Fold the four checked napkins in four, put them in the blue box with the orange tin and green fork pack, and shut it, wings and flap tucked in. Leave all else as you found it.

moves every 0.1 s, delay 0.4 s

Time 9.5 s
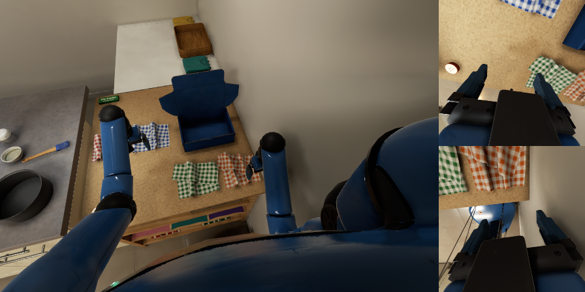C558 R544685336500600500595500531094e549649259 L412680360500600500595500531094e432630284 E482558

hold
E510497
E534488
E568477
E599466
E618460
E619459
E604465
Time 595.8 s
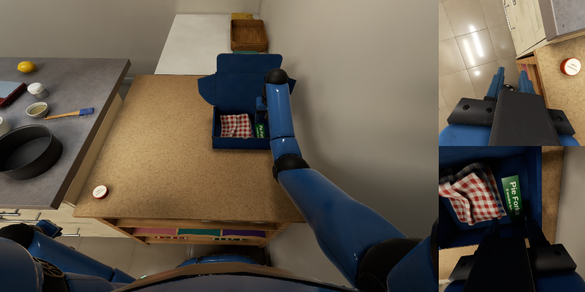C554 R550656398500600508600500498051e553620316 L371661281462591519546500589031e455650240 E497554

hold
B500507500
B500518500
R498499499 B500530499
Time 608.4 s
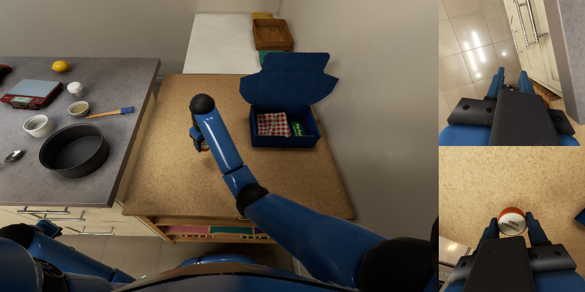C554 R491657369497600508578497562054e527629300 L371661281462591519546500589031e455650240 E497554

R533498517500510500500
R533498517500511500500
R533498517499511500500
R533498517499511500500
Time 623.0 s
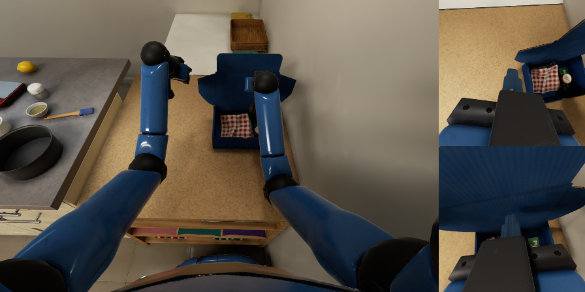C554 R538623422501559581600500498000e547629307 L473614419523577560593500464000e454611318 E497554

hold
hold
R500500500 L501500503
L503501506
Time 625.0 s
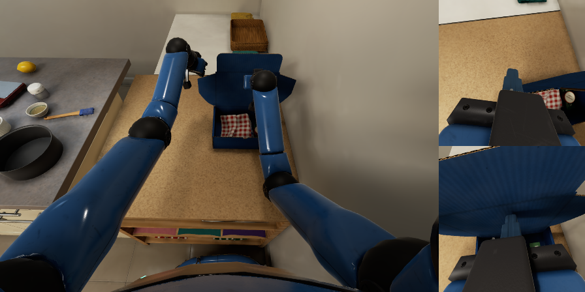C554 R537622425501557582600500499000e546628308 L484626442525576559592500461000e459591328 E497554

hold
hold
L500500498
L500500497
L500500495
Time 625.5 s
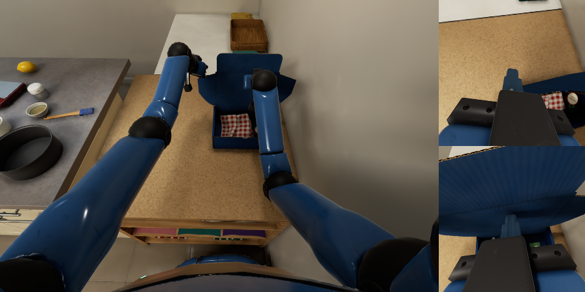C554 R537622425501557582600500499000e546627308 L484628442525576560592500461000e459591328 E497554

L499500493
L499501491
L500501490
L501501489
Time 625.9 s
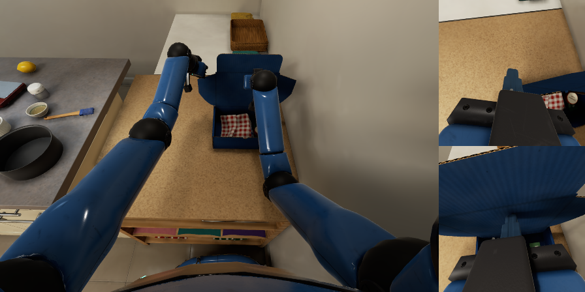C554 R537622425501557582600500499000e546627308 L484628441525576560592500461000e459593327 E497554

L501501489
L502501489
L503501490
L503502490
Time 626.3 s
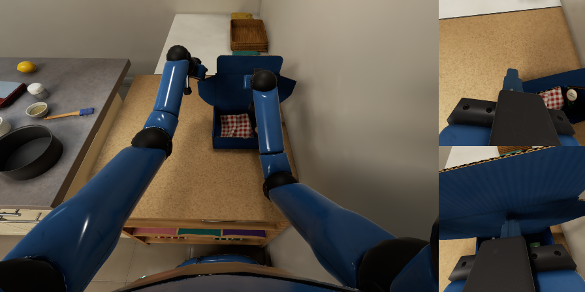C554 R537622425501557582600500499000e546628308 L484628437525576560592500461000e458600324 E497554

L504502490
L504502490
L504501490
L504501491
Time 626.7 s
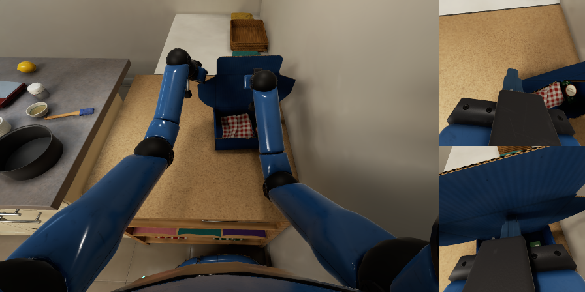C554 R537622425501558582600500499000e546628308 L484628432525576560592500461000e459606321 E497554

L504501493500500499500
L503501495
L502501497
hold
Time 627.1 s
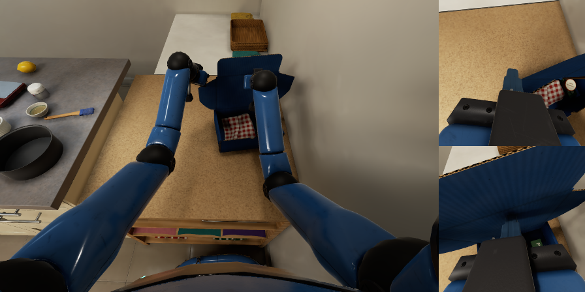C554 R537622425501557582600500499000e546628308 L486628428525576560592500461000e459610318 E497554

hold
hold
hold
R501499496499498499500
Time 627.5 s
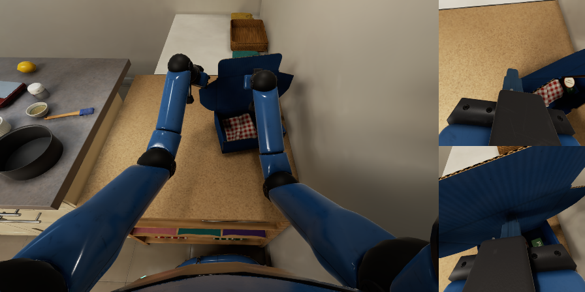C554 R537622425501557582600500499000e546628308 L487629426526576559592499461000e460611317 E497554

R501497491498497498500
R502494486498496496500
R503492483497494494510
R503490485496492492507
R501488490496490491509
R499488494496489491500
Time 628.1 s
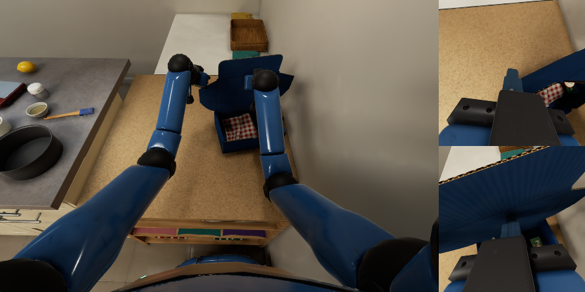C554 R537621422500559581600497502000e547629307 L487629426526576559592499461000e460611317 E497554

R499488495496489490511
R499488495496489490500
R499487495496489490504
R499487496497489490500
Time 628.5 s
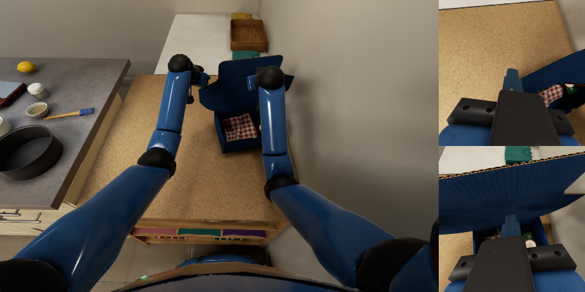C554 R538617417497563577598485516007e548627309 L487629426526576559592499461000e459611317 E497554

R498487496497489491504
R498487497496489491500
R499488497496489490504
R498488497497489490500
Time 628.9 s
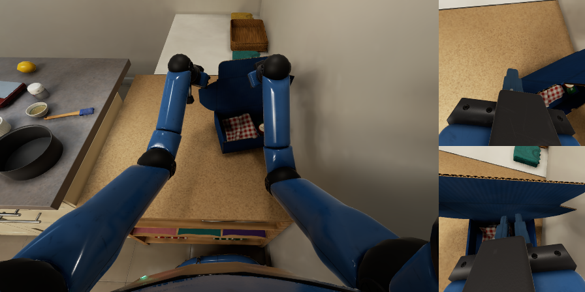C554 R537612415494568573590472533015e548623313 L487629426525576559592499461000e459611317 E497554

R498488497497489490504
R498488498496489490500
R498487498496489491504
R497488498496488491500
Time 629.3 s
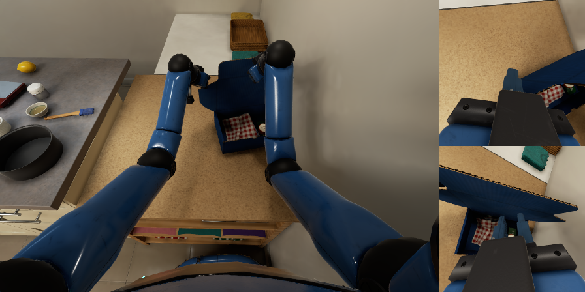C554 R537606414493573568578462549023e547618317 L487629426525576559592500461000e460611317 E497554

R497488499496488491504
R497487500496488492500
R496486501495488493504
R496486502495488493500
